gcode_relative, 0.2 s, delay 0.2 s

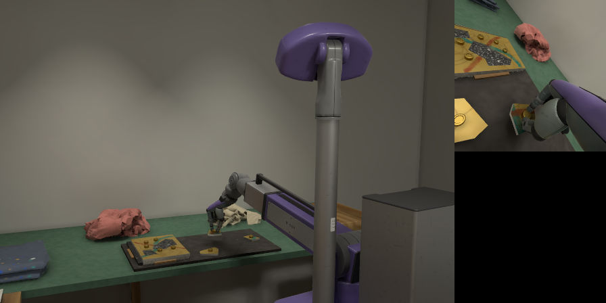R 729 62 77, -2 0 -100, 92 39 -2, 0, tips 15 38 122, 15 65 123, 7 33 75, -8 29 69, -17 31 60. Base. Camera -836 872 601, 87 -48 -12, -48 -88 0

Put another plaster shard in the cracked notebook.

G91 G1 X1.2 Y19.6 Z-0.5 A-0.2 B0.3 C-8.3 S0.1
M100 (middle) 0.0 0.6 -1.1
M100 (ring) 0.0 -0.2 -1.0
